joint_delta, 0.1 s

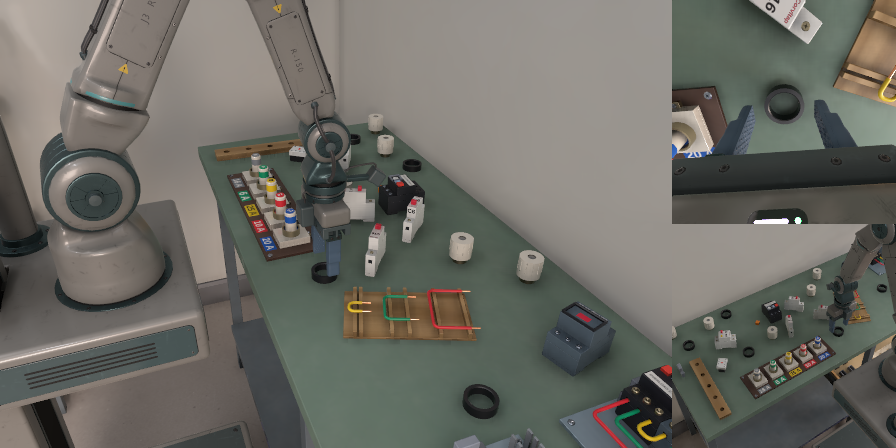R joints -6 24 -6 138 8 18 -8, 392 3 840, 0 0 -100, 0 -100 0, 62. Torso joints 501. Base. Camera 136 -729 1378, 30 80 -52, 94 -35 0

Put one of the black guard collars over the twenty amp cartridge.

R506515506502504483496500
